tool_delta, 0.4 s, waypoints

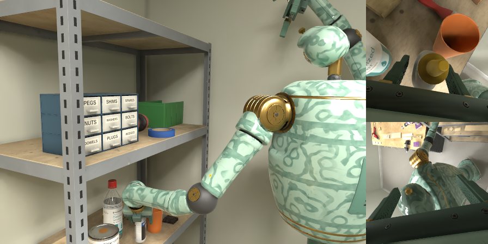R 384 -239 1038, -37 81 -45, 4 50 87, 110. L -163 551 1054, 2 80 60, 100 0 -4, 68. Camera 629, 0 13 99, 100 -2 0

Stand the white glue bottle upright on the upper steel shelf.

R499499500 L500500499500500500498
